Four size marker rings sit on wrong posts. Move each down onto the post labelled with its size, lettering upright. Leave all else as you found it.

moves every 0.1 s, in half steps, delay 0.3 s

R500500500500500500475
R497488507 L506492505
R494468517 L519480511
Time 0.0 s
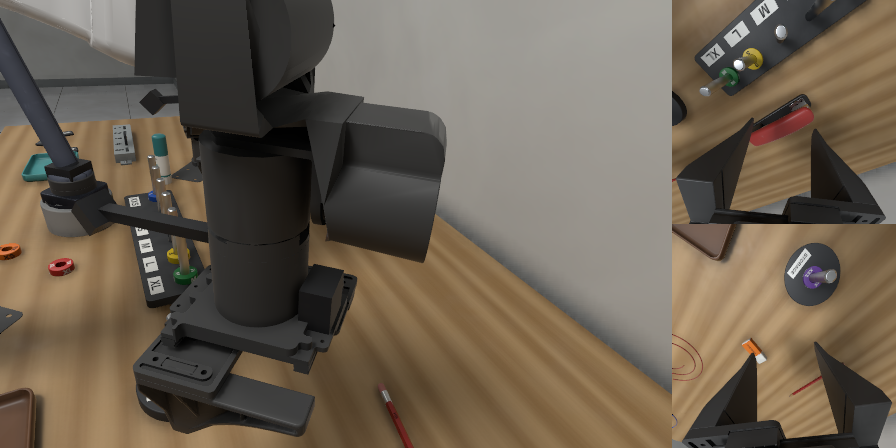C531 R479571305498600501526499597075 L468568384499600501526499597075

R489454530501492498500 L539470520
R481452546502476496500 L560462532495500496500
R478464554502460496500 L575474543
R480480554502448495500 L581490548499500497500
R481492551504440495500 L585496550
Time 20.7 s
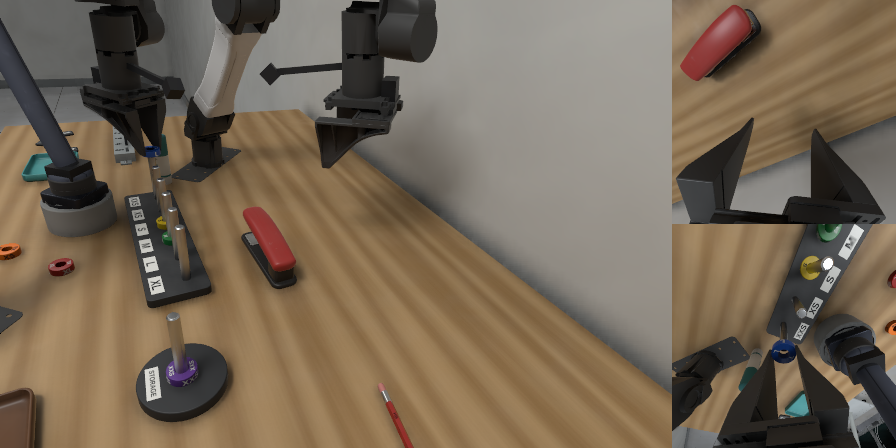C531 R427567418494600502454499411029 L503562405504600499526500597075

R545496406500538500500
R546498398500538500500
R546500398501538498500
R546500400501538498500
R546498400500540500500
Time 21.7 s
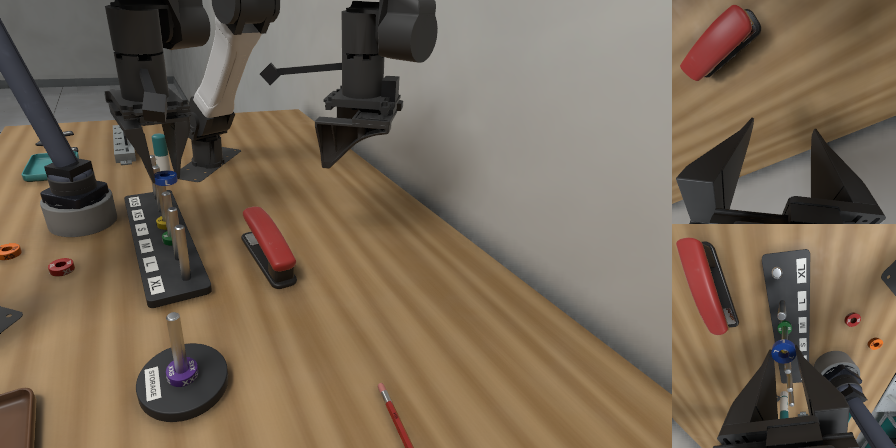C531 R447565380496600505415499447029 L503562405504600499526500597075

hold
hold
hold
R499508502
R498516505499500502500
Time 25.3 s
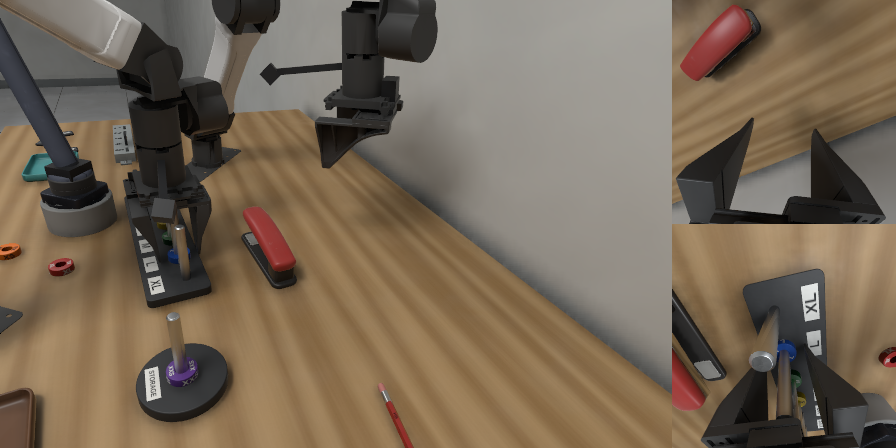C531 R450590375496600505412499453050 L503562405504600499526500597075

R503394493
R505404478
R511438446500502500500
R516474417499504502500
R520492404499504502500
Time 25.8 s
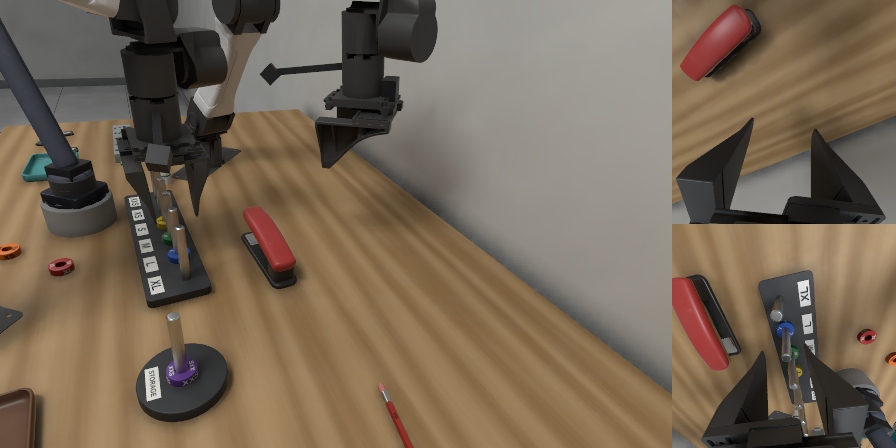C531 R451573374496600505412499453050 L503562405504600499526500597075

R523498401500504500500
R524500399500504500500
R523500396499504502500
R524500399
R525500402499504502500
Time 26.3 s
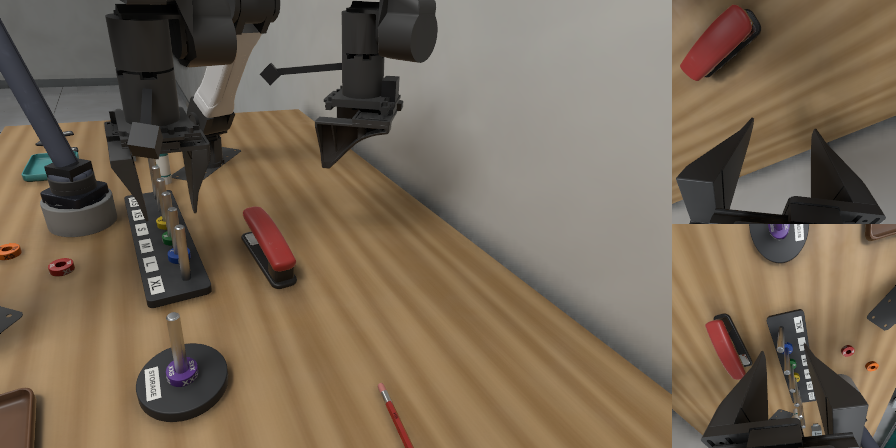C531 R456565356497600505410499455050 L503562405504600499526500597075

R522500413
R520498428
R515498448502502501500
R511498466
R504500482
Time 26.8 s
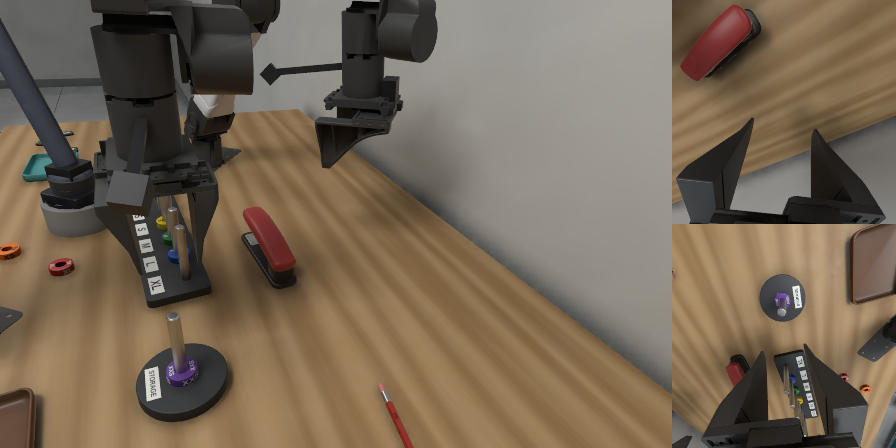C531 R464565332497600504409499459050 L503562405504600499526500597075

hold
hold
R500516500500500500500
R500538500
R498568499500500500500
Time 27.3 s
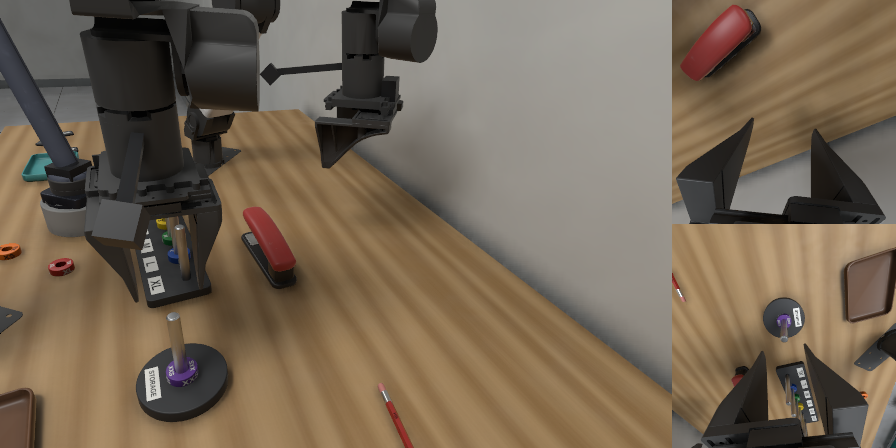C531 R466565324497600505409499459050 L503562405504600499526500597075

R497588501
R497592501499500502500
R498584499
R498566499
R497548501500500500489
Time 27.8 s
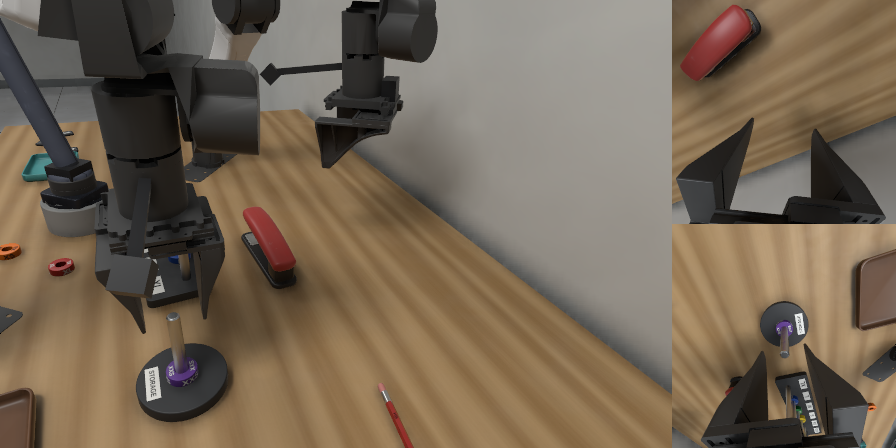C531 R466579324497600505409499459050 L503562405504600499526500597075

R498530499
R499518497
hold
hold
hold
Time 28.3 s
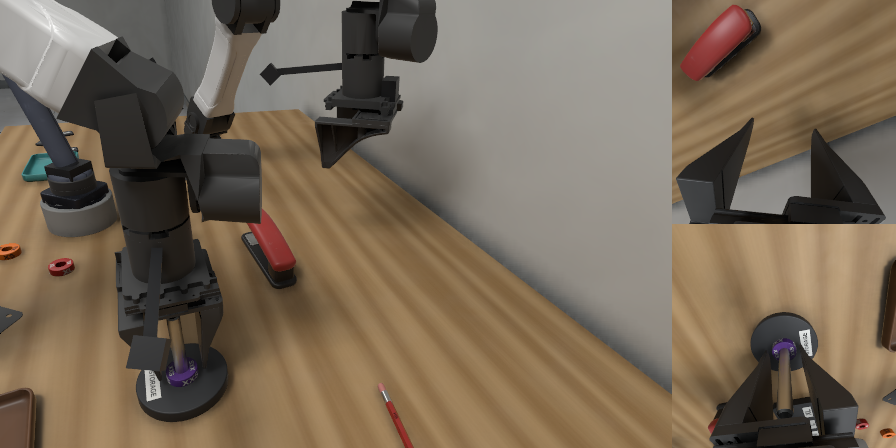C531 R466591324497600505409499460039 L503562405504600499526500597075

R500504500499500502487
hold
R501502498500500500500
hold
R500490500
R502470501499500497496
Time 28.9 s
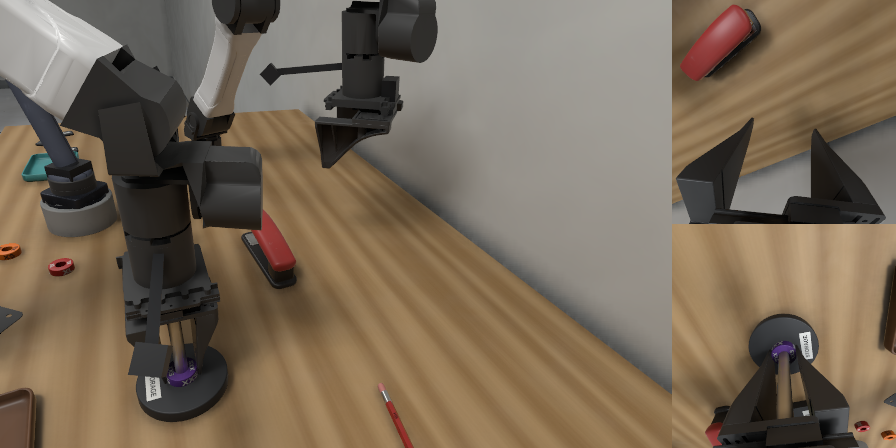C531 R466592324496600505409498459029 L503562405504600499526500597075

R503440497
R504414495
R502402496
R502406496
R502422496
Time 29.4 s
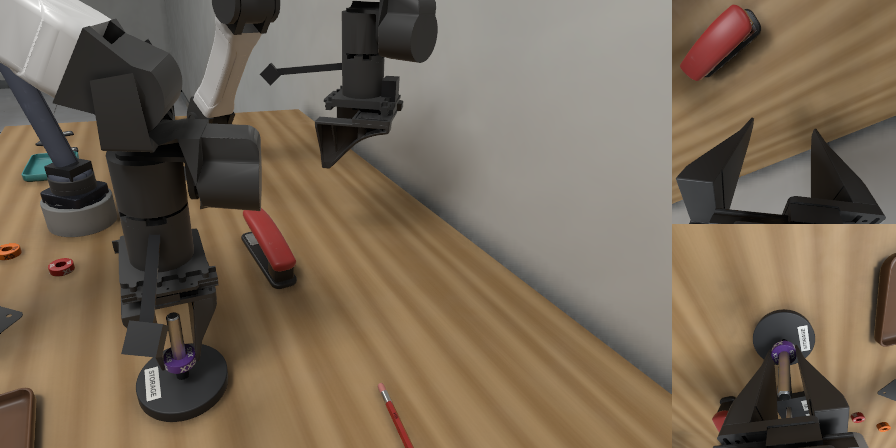C531 R466582324497600505409499460029 L503562405504600499526500597075

R500442496
R492464514500496500500
R479482546502490501500
R470492572500486500500
R465496592501482498500
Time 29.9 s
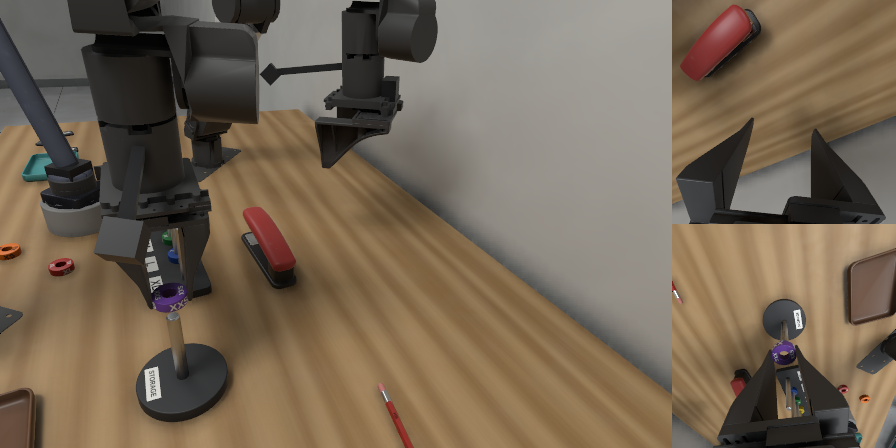C531 R466566325497600505409499459029 L503562405504600499526500597075

R459500600500480500500
R461500601500480500500
R461500601500480500500
R461500601500480500500
R461498601500480500500
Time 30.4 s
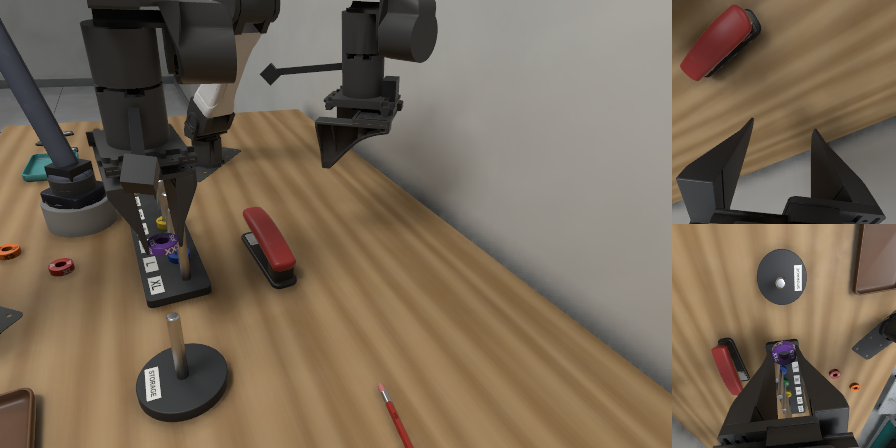C531 R458565344496600505416500446029 L503562405504600499526500597075

R463498602500480500500
R461498601500480500500
R459498600498480499500
R457498599498480499500
R459500600500480500500
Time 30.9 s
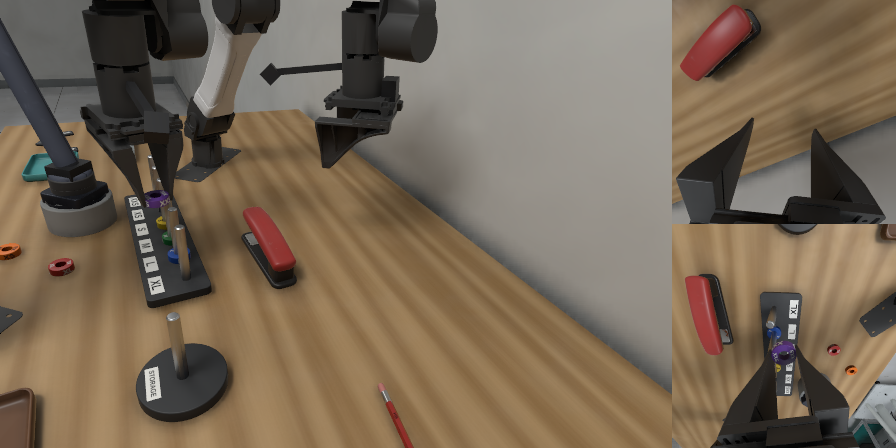C531 R448565369495600505426499432029 L503562405504600499526500597075

R459498600500480500500
R460496603498480499500
R460496603498480499500
R459500600498480499500
R461502590500480500500
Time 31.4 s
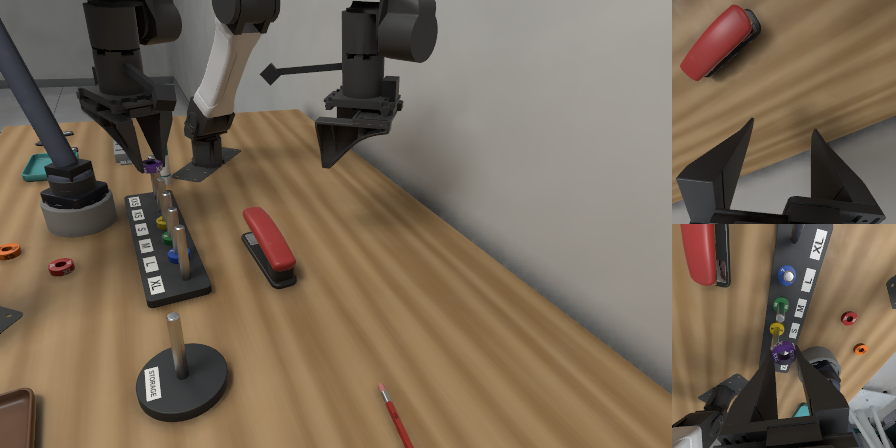C531 R437564393494600504439499421029 L503562405504600499526500597075

R466504579498480499500
R476512557498486499500
R488524532
R495526511
hold
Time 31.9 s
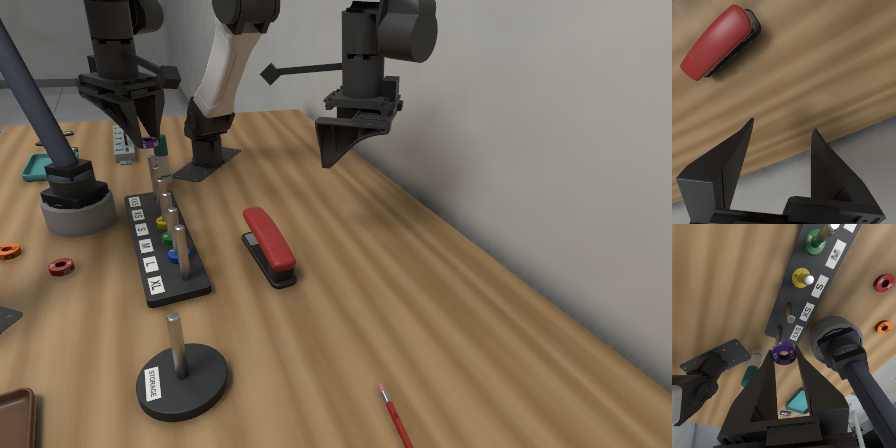C531 R428564416495600503453500412029 L503562405504600499526500597075

R501508503
hold
hold
R502510501500500500500
R504514500501500503500
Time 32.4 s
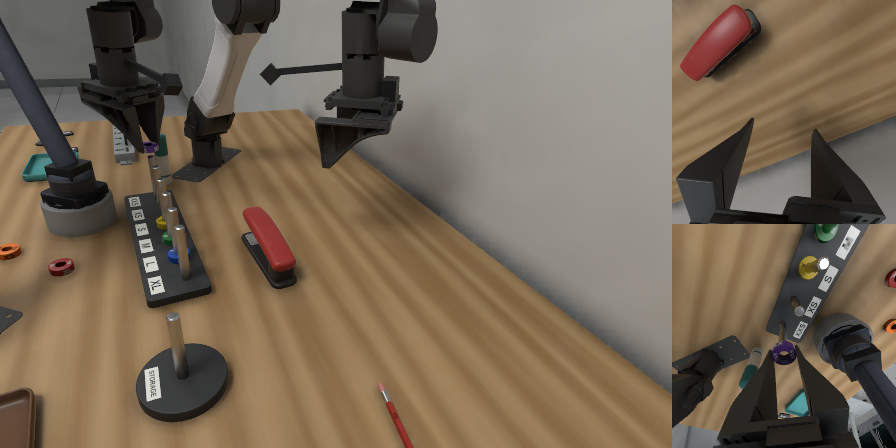C531 R427568418494600502454500411029 L503562405504600499526500597075

R502516501
R501512503502500501500
R499518502
R500530500
R499554502
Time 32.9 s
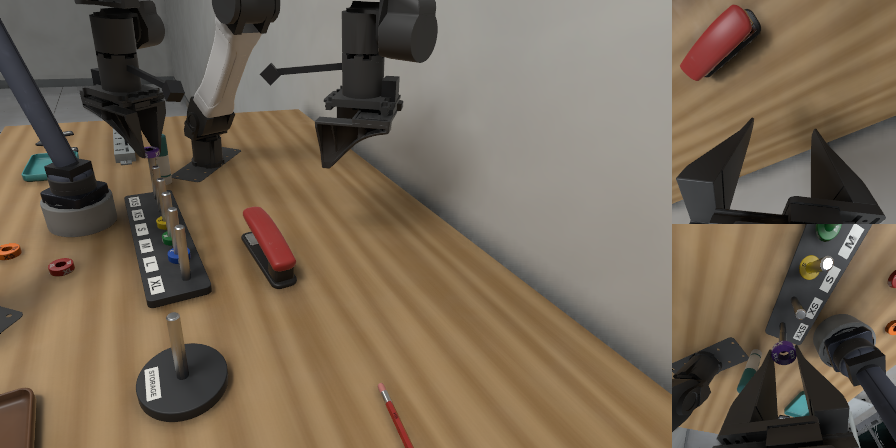C531 R427570418493600503455499411029 L503562405504600499526500597075

R497572503500500500500
R497578501
R497572503
R497552501
R497534501
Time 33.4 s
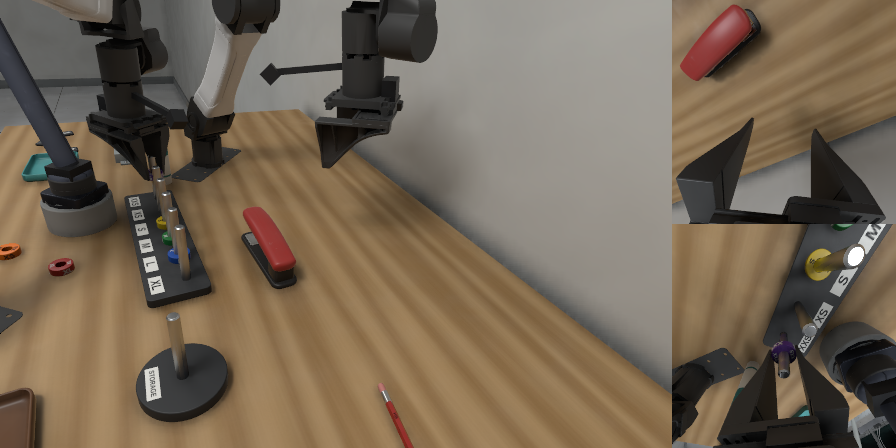C531 R427582419494600503455500411029 L503562405504600499526500597075

R497518501
hold
hold
R500500500500500500500
hold
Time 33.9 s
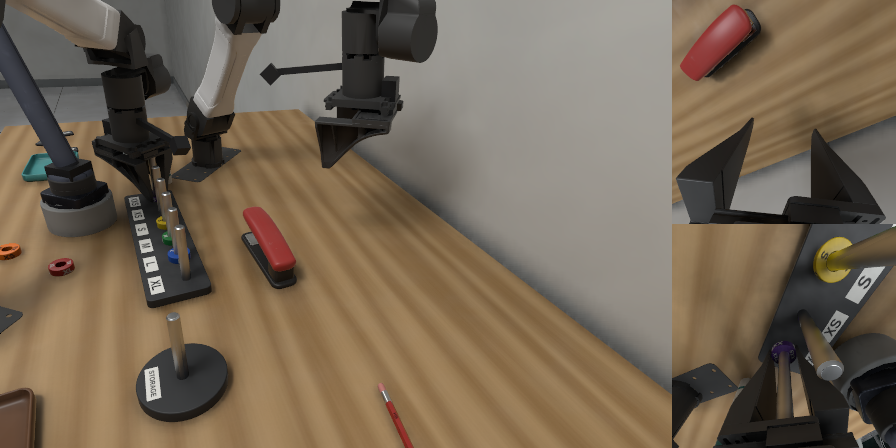C531 R427590419494600503454500411029 L503562405504600499526500597075

hold
hold
R500502500500500500515
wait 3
R495494491
R495476491
R498450495
R502420501
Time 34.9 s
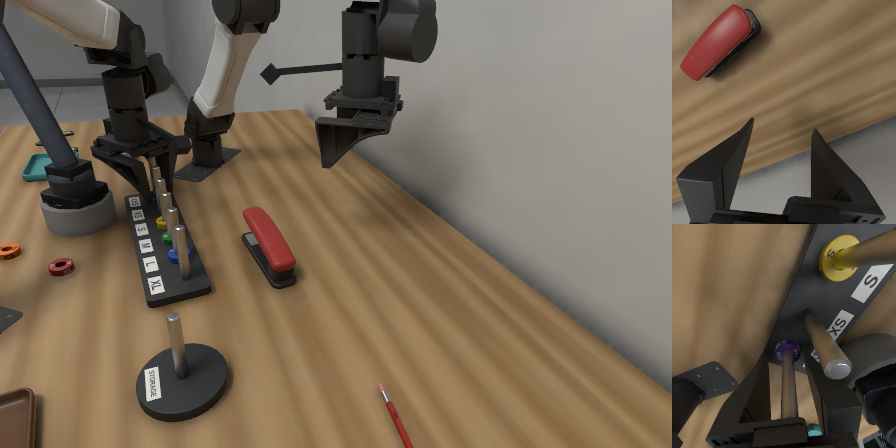C531 R427590420495600505455502411044 L503562405504600499526500597075

R502404501
R501400498
R500406496502500501531
R502414496504500500500
R501426498508500497500
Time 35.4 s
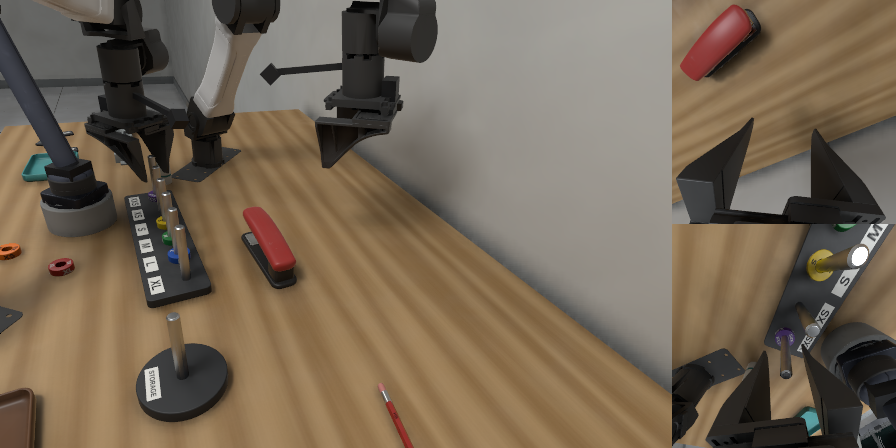C531 R428575419494600503454500411044 L503562405504600499526500597075

R496448498508500497500
R497468497508500497500
R499482497
hold
hold
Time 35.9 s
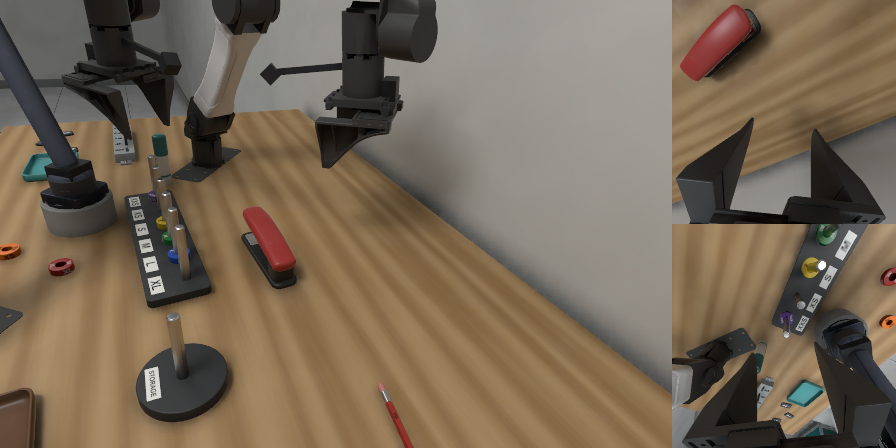C531 R427559419495600507455504411075 L503562405504600499526500597075

hold
hold
hold
hold
hold
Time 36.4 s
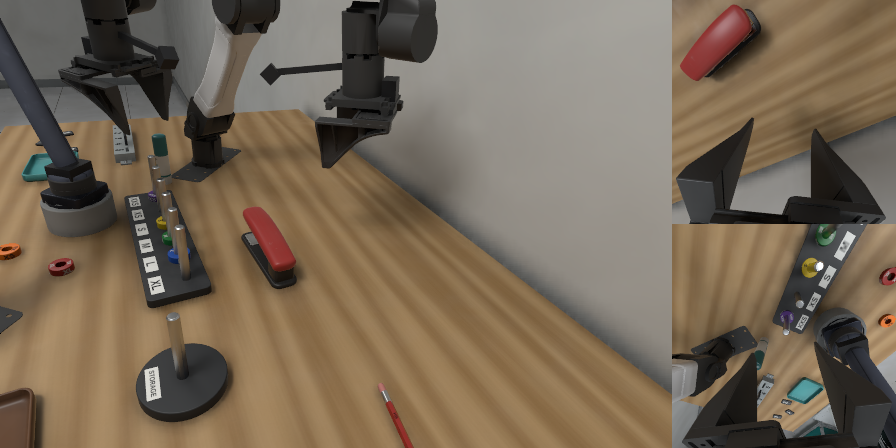C531 R427558418496600508455506411075 L503562405504600499526500597075

hold
hold
hold
hold
hold
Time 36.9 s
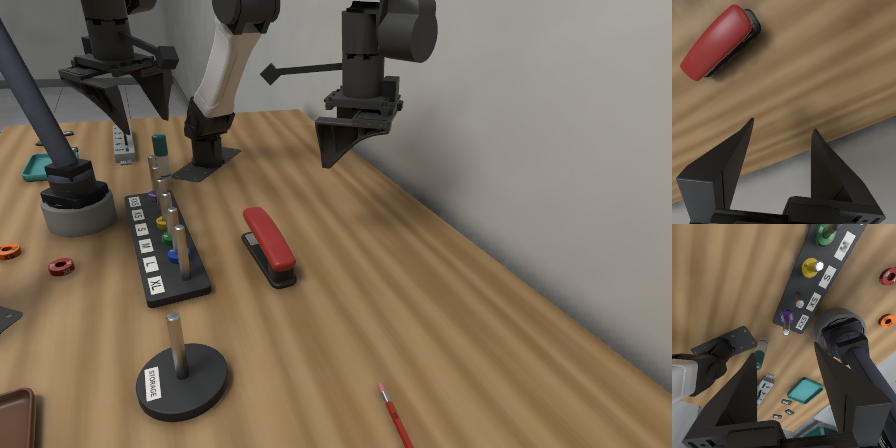C531 R427558418496600508455506411075 L503562405504600499526500597075

done
